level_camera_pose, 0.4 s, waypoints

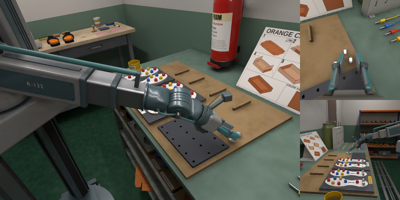R 217 464 476, 75 65 8, 11 0 -99, 32. Base. Camera 525, -7 54 84, 99 12 0
R554616369575565508511500401032 B500500500

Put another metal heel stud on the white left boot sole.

R554624369575566509511501401032
